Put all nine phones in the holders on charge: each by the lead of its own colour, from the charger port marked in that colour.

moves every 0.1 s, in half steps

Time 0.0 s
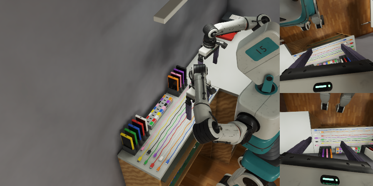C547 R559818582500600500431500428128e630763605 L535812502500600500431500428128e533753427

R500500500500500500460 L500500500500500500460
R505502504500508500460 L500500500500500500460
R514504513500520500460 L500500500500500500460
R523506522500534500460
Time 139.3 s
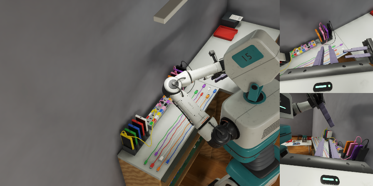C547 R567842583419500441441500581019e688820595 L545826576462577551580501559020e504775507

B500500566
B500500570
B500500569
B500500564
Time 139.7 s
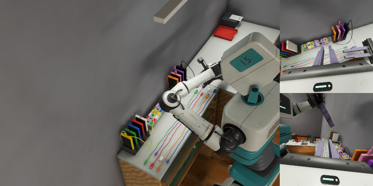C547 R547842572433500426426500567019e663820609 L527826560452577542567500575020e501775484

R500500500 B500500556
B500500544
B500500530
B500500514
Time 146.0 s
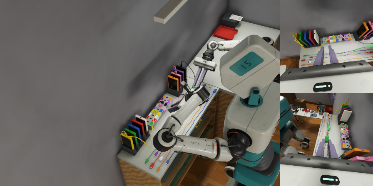C547 R541849575455556430416500555015e646811616 L503830523446577535555500584021e493780441

R467478438453500531500 L561492555
R469478439453500529500 L576492569
R469478444457500526500 L583492574
R473480450461500526500 L584492575e557458601
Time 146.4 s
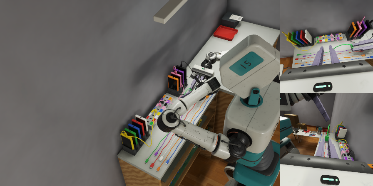C547 R534844562447519418416501554015e644820615 L519828537446577535554500584025e500775463

R480486462471502520500 L583490574e570450588
R488490474481502513500e486522496 L575494570e567468580
R493494486 L543514560e541498559
L504534548
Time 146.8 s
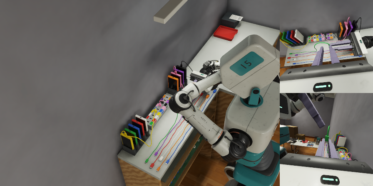C547 R530842556445500417417500555015e641825614 L534828551446577534554501584025e513768480

L483540532
L480534519
L481528513
L482526511
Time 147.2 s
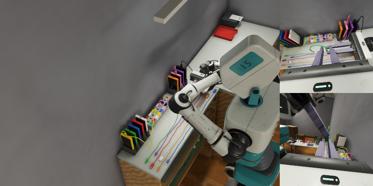C547 R530842556445500416416500555015e641825614 L530835557446577535554500584025e512773483

L488516508
L496506503500500500475
hold
hold
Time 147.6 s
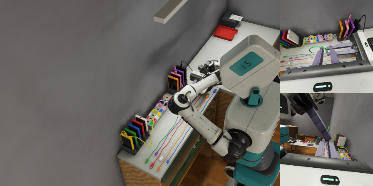C547 R530842556445500416416500555015e641825614 L528838558446577535555500584025e511774483

hold
hold
hold
hold
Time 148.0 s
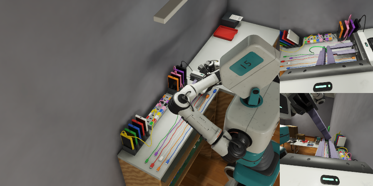C547 R530842556445500416416500555015e641825614 L528838558446577535554500584007e511774483

hold
R500500500
R500500500500500500513
hold
hold
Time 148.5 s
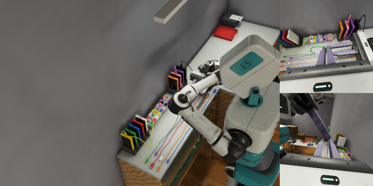C547 R530842556445500417417500555028e641825614 L528838558446577535555500584007e511774483

hold
R501500503
R515500525
R532500550 L497500496
